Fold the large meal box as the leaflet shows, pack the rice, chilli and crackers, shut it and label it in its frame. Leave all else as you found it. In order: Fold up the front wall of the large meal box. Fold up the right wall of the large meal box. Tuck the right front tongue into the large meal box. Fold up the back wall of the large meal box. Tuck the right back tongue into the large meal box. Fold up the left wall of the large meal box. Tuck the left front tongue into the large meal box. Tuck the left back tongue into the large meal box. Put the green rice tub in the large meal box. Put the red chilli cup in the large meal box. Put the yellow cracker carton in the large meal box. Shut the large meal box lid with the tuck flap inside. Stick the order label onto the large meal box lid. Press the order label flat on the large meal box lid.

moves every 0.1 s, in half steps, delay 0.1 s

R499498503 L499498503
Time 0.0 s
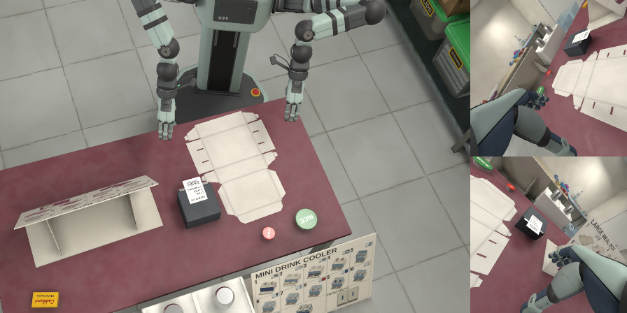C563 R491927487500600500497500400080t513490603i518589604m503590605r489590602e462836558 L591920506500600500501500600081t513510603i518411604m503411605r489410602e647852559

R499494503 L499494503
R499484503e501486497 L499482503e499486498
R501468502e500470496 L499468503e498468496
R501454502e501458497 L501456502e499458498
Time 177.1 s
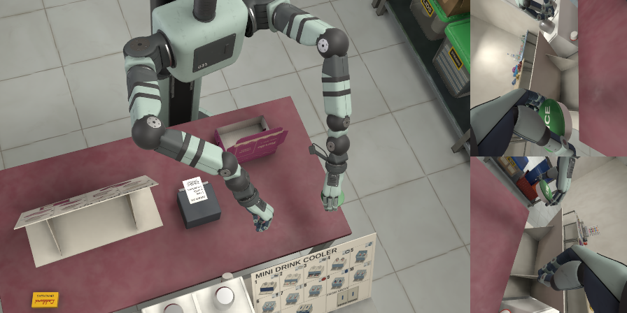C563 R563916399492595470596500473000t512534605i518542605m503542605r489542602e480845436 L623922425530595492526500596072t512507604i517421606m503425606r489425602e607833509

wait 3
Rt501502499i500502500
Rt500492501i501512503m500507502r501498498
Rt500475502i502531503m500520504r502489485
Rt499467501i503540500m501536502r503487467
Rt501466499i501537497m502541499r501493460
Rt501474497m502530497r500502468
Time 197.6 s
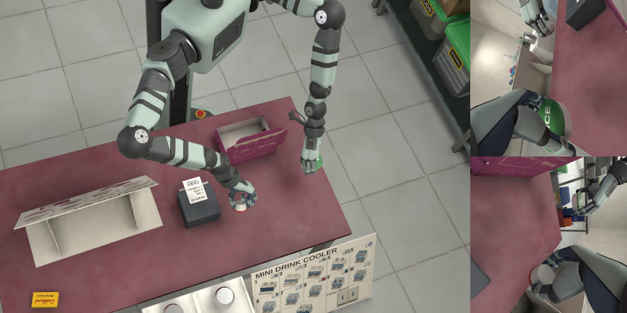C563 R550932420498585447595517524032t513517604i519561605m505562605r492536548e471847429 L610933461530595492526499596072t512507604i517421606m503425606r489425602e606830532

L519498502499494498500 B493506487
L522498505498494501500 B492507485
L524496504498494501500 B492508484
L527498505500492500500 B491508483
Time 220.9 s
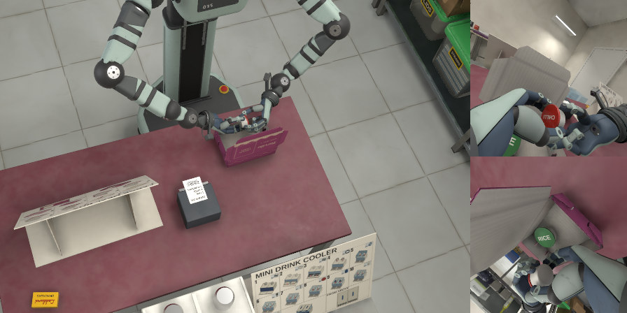C563 R553934495596485522515599505042t513512604i520567606m505567605r492536549e446877501 L556935497409517463462500593031t513483604i520439605m505439605r492464548e628884566

hold
Rr500500503
hold
hold
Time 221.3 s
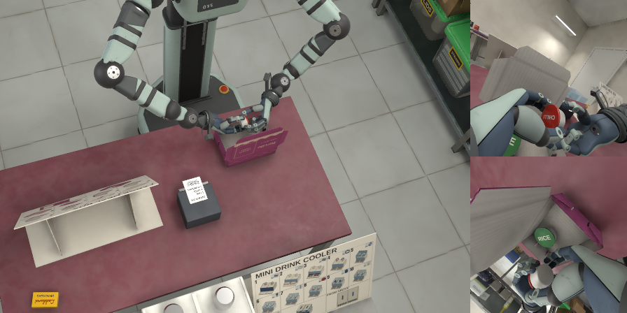C563 R553934495596485522515599505050t513508604i520570606m505571605r492534555e446877501 L556935497409517463462500593031t513483604i520439605m505439605r492464548e628884566

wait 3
Rt499500500
R488500499
R472504495
R459506492
R455504492
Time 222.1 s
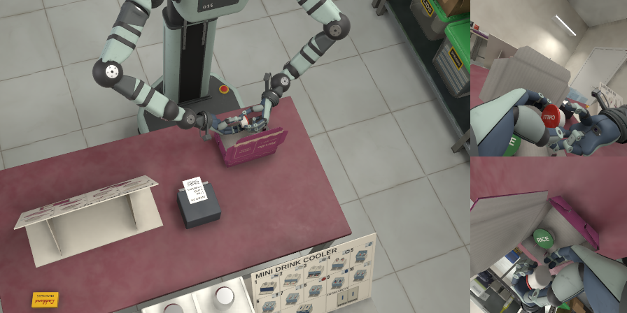C563 R549935495596485522514599505050t512508604i520570606m505571605r492534555e442876503 L556935497409517463462500593031t513483604i520439605m505439605r492464548e628884566

R464502494
R484502499
hold
R501500502
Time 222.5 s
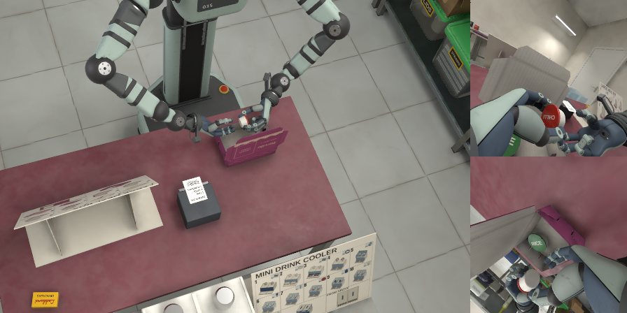C563 R543935493596485522515599505050t512508604i520570606m505571605r492534555e440875504 L556935497409517463462500593031t513483604i520439605m505439605r492464548e628884566

hold
R480494494 L499500503497506493500
R442486480498500501500 L499502503492516482500
R431480474492494502500t500497500i500504500m501503500 L498502501489522476500
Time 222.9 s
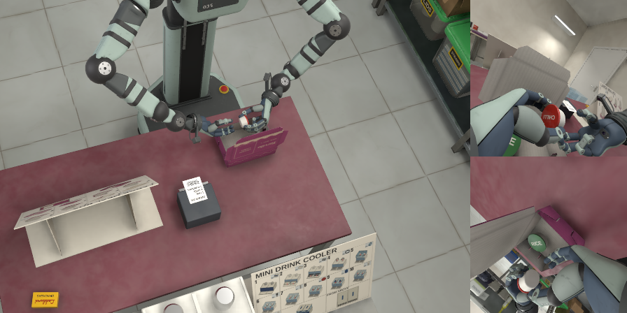C563 R542935493596485522515599505050t512508604i520570606m505571605r492534555e439875504 L556935497408518464464502593031t513483604i520439605m505439605r492464548e628883566

R451476479485486500500t500493500i500507500m501507500 L498502501488524475500
R474476486478480501500t500490500i500510499m500510500 L500504500487524473500
R488476488472478502500t500488500i500511500m500511500 L500504500487524473500
R494476492470476501500t500488499i500510499m500512500 L500504500489524472500
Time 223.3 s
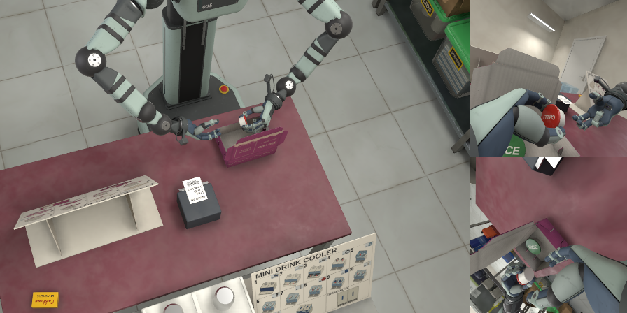C563 R530930488593489534514599494065t512501604i520578605m505578605r492534555e433867505 L556936497409535479485517597031t513483604i520439605m505439605r492464548e628876562

R495476494471476500500t501491499m500510501 L498502501489526472500
R492476493472476502500i500505499m500506500 L498502501488526475500
R492474493472476502500e508480494 L498504501488524475500
R494474492470476501500t500499500e507480497 L497504503490524474500
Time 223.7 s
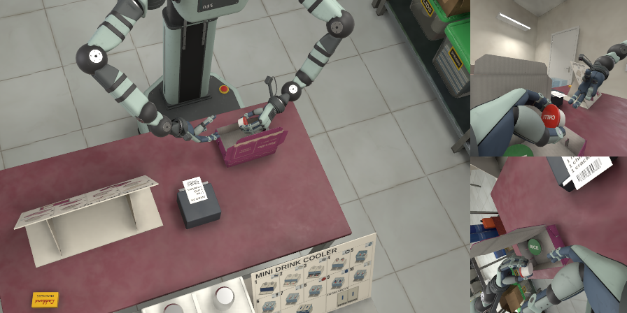C563 R529926486587498550515596478080t513490603i520587605m505589606r492534555e434862504 L556938497414550491505525597031t513483604i520439605m505439605r492464548e627871558

R494476492470476501500e512474492 L497502503489524472500
R493476494472478502500 L498502501487524473500
R493474494472478502500 L498502501487524473500t502493499i500504500
R495474494471476500500 L496504502488524475500
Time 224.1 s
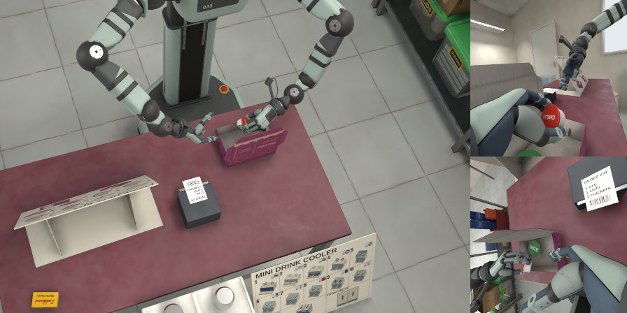C563 R527922485577511563520590460080t513489603i520589604m505589605r492534555e435857503 L556939497425566501527530591031t513483604i520439605m505439605r492464548e624864554

R495474494472476502500 L496504502488524475500
R495474494472476502500 L497504503489526472500
R494474496470476501500 L497502503489526472500
R494476496470476501500 L495504504487524473500
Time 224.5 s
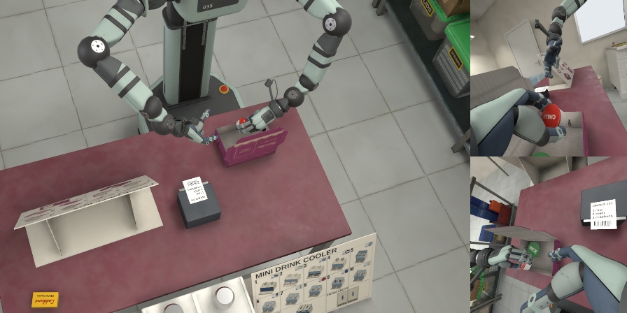C563 R525917483564526572527580447080t513489603i520589604m505589605r492534555e437851502 L555941497441580507550529582031t514483604i520439606m505439605r492464548e619857549

R494474496472476502500 L495504504488524475500
R496474495472476502500 L497504503488524475500
R496474495472476502500 L497504503489524472500t499493499
R494474496472476502500 L495504504489524472500
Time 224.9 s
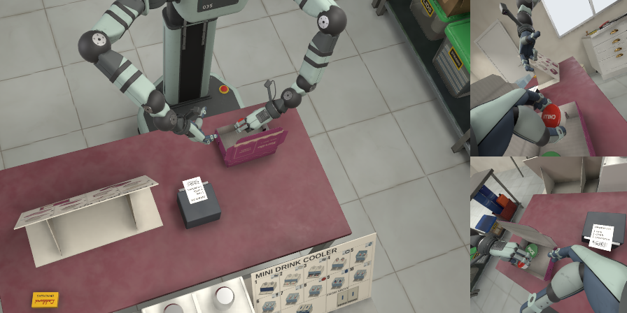C563 R523912481551543575537567436080t513489603i520589604m505589605r492534555e439844502 L555942497459591509569524568031t514483604i520439606m505439605r492464548e613850544

R494474496470476501500 L497504503487524473500
R494474496470476501500 L497506503488524475500
R495474498472478502500 L495506504490524474500
R495476498472478502500 L495506504489524472500
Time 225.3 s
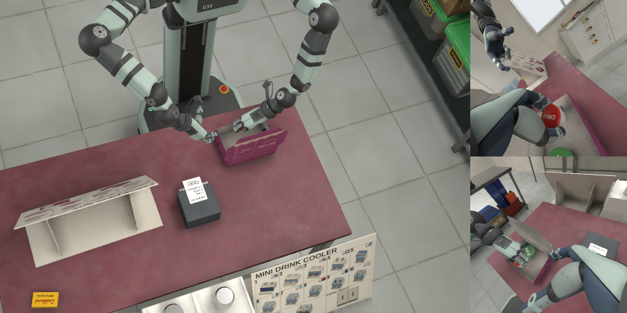C563 R521907480537560571549553431080t513489603i520589604m505589605r492534555e439838503 L555944497480598507584514552031t513483604i520439606m505439605r492464548e604843540

R495474498471476500500 L496504506487526473500e459478488
R495474498471476500500 L498504505491520480500
R495476498472476502500e502486504
R496476500470476503500
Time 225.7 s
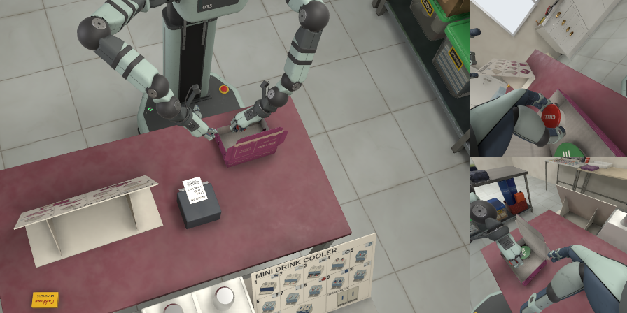C563 R519903478525574563561538431080t513489603i520589604m505589605r492534555e439832505 L554945498499600501593501536031t513483604i520439606m505439605r492464548e596838537

R497474499470476503500 L503498503500500500500
R495474498472478502500 L502498504
R493476499472476502500
R493476499471476500500
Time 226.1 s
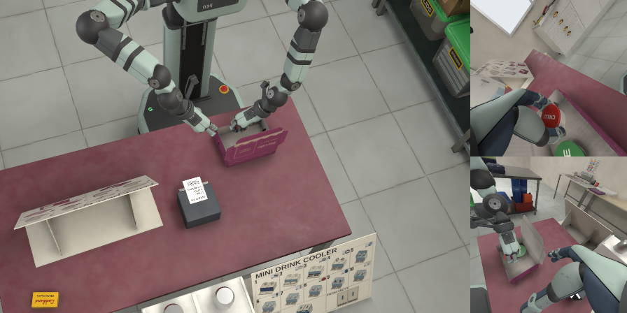C563 R518898477513586548573525436080t513489603i520589604m505589605r492534555e438829507 L555945498500600500593500535031t513483604i520439606m505439605r492464548e595838537

R494476501471476500500
R494476501472476502500
R493476499472478502500
R495476498472478502500
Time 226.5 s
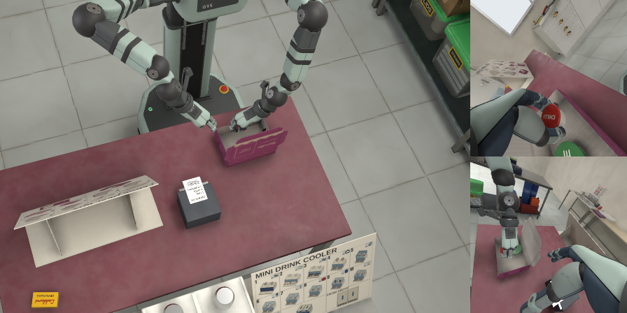C563 R516893476504596528584512448080t513489603i520589604m505589605r492534555e436824511 L554945498500600501593500536031t513483604i520439606m505439605r492464548e595838537

R494476501471476500500 Lt501493499
R494476501471476500500
R493476499470476503500
R494482501477482502500
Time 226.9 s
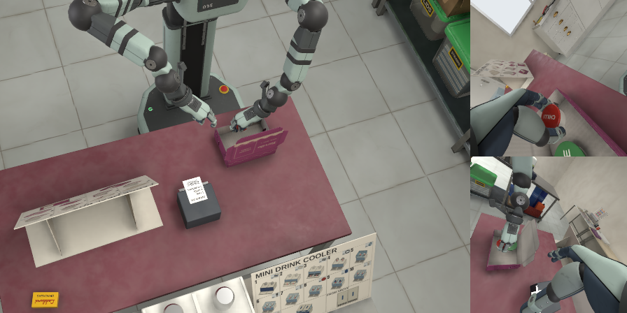C563 R514889474501599510592503460080t513489603i520589604m505589605r492534555e433823513 L555945498500600501593500536031t513483604i520439606m505439605r492464548e595838537

hold
hold
hold
hold
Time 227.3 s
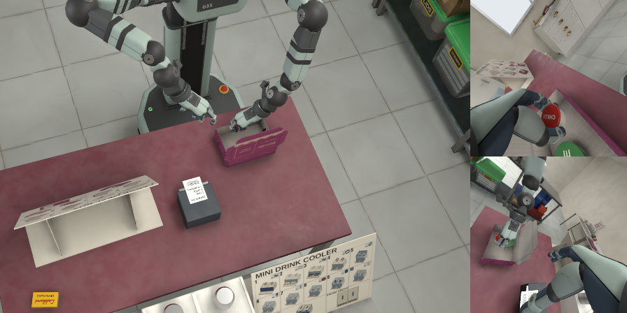C563 R513886474500600500595500467080t513489603i520589604m505589605r492534555e432822515 L554945498500600500593500536031t513483604i520439606m505439605r492464548e595838537

hold
R504498505 L502498504
hold
hold
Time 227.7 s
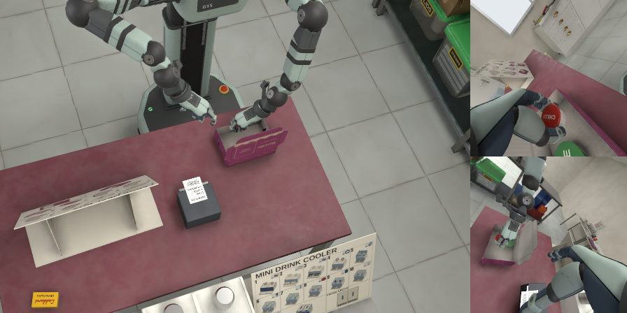C563 R513887474500600500595500467080t513489603i520589604m505589605r492534555e432822515 L555945498500600501593500536031t513483604i520439606m505439605r492464548e595838537

hold
L501524502
L501548502
L502558504
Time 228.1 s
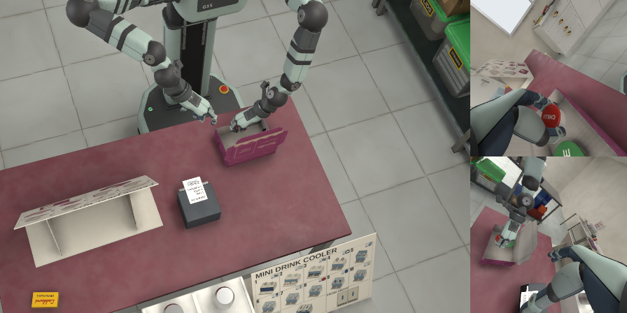C563 R514886474500600500595500467080t513489603i520589604m505589605r492534555e432822515 L555947498500600500593500536031t513483604i520439606m505439605r492464548e595840537

L502554504497500499500
L502546504
L501536502
L501528502
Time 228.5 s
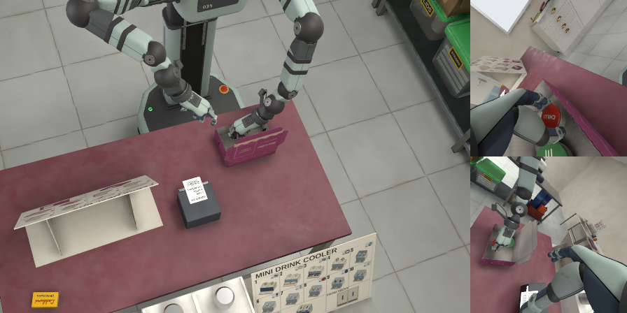C563 R514887474500600500595500467080t513489603i520589604m505589605r492534555e432822515 L555959498500600500593500536031t513483604i520439606m505439605r492464548e595850535

L499522503t501495499i500503499m500503499
Lt500498500i500501500m500501500
L501502502t500501500i500499500m500499500
hold
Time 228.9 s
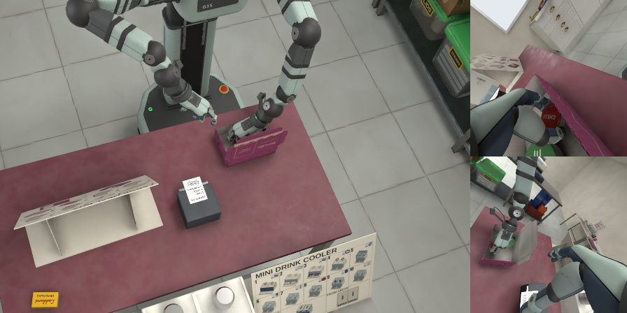C563 R514887474500600500595500467080t513489603i520589604m505589605r492534555e432822515 L555964498500600500593500536032t513483604i520439605m505439605r492464548e594855535

Lt500501500i500499500m500499500
Lt500501500i500499500m500499500
Lt500503500i500497500m500497500
L502498504t500506500i500493500m500493500r500501502
Lt500508500i500492500m500492500r500501504
Lt500506500r500501505
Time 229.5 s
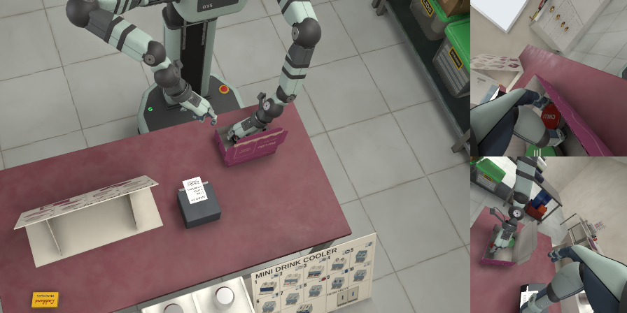C563 R514887474500600500595500467080t513489603i520589604m505589605r492534555e432822515 L555964498500600500593500536045t513489605i520432606m505432605r492465550e594855535

Lr500501504
Lr500501503
hold
Lr500500502
Lr500500501
hold
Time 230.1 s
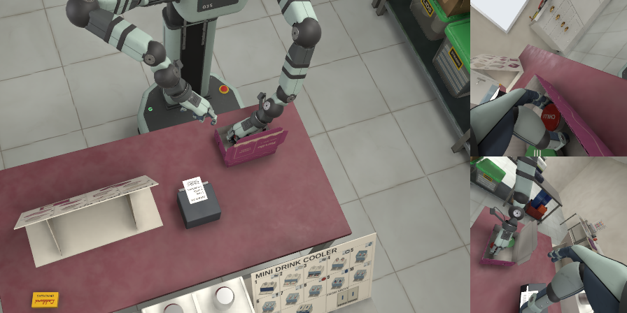C563 R514887474500600500595500467080t513489603i520589604m505589605r492534555e432822515 L555964498500600500593500536051t513493605i520429606m505429605r492466555e594855535

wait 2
L501494502
L501480502
L499466503
L500454504
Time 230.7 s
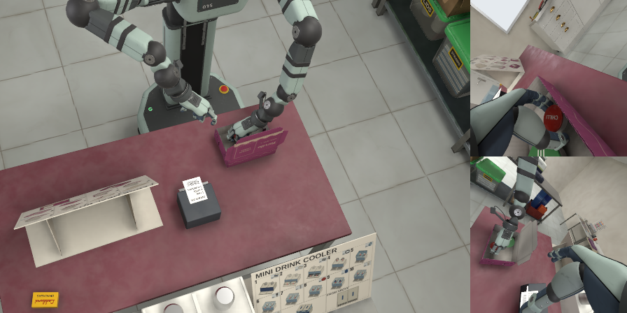C563 R514887474500600500595500467080t513489603i520589604m505589605r492534555e432822515 L555961498500600500593500536051t513493605i520429606m505429605r492466555e594853535

L502444504
L501430502
L502422504
L502448504
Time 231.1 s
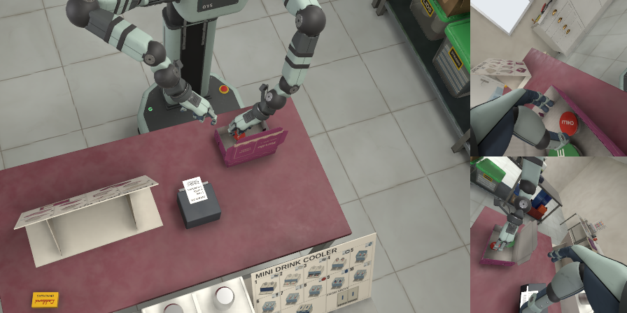C563 R514887474500600500595500467080t513489603i520589604m505589605r492534555e432822515 L555948498500600499593500536051t513493605i520429606m505429605r492466555e595842536

L501480502
hold
L501500502
hold
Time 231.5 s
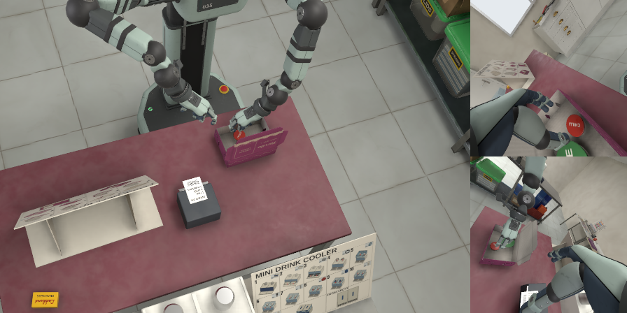C563 R514887474500600500595500467080t513489603i520589604m505589605r492534555e432822515 L555944498500600500593500536051t513493605i520429606m505429605r492466555e595836538

Ri499500500r500500501
Rm499500500r500499511
Ri498500500r499506532
Ri498500500m498500500r498537545
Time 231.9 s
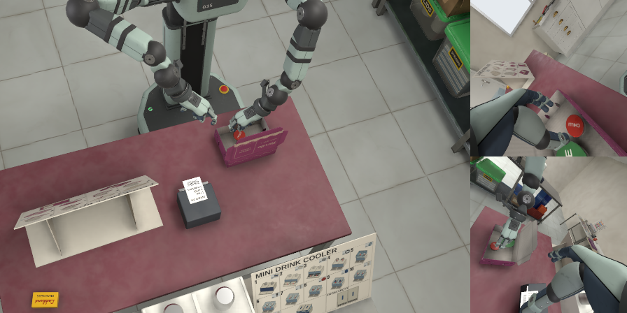C563 R514887474500600500595500467080t513489603i520589604m505589605r492533561e432822515 L555944498500600500593500536051t513493605i520429606m505429605r492466555e595836537

Rr497552537
Rr499546517
Rr500528501
Rr500513498
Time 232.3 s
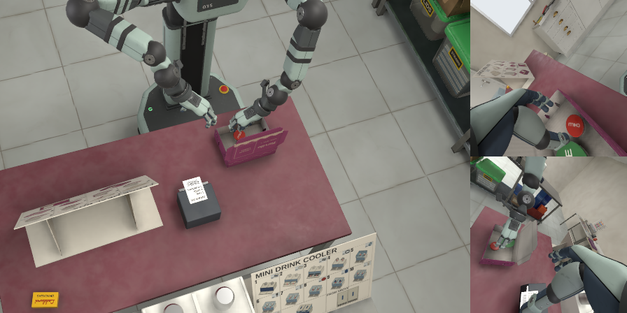C563 R514887474500600500595500467080t513489603i518589604m503589605r489581604e432822515 L555944498500600500593500536051t513493605i520429606m505429605r492466555e595836537

L504492505
Rr500503499 L519464518
L537432532
L544416539
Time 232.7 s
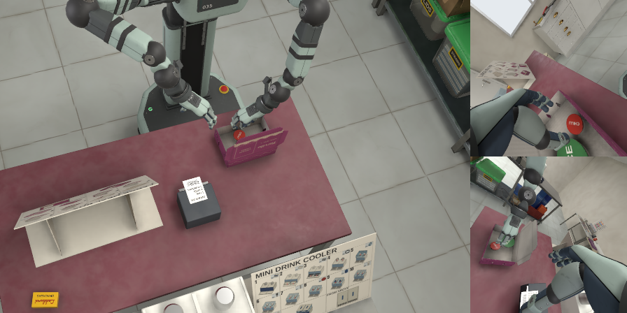C563 R513887473500600500595500467080t513489603i518589604m503589605r489590602e432822515 L557939500501600500593500536051t513493605i520429606m505429605r492466555e596833539

L543416540e532428551
L543416540
L543416540
L544418537
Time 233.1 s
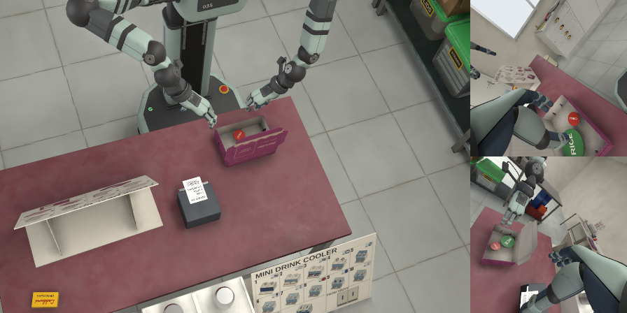C563 R514886474500600500595500467080t513489603i518589604m503589605r489590602e432822515 L567921508501600499593500536051t513493605i520429606m505429605r492466555e602816550

L544418537
L542418538
L539422537
L524452524
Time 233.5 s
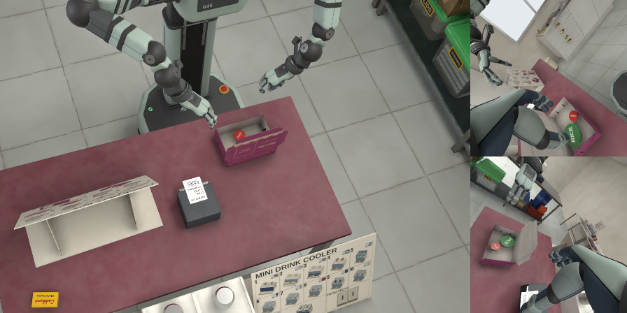C563 R514887474500600500595500467080t513489603i518589604m503589605r489590602e432822515 L576903516500600499593500536051t513493605i520429606m505429605r492466555e605802566

L509484509
hold
hold
R499498503
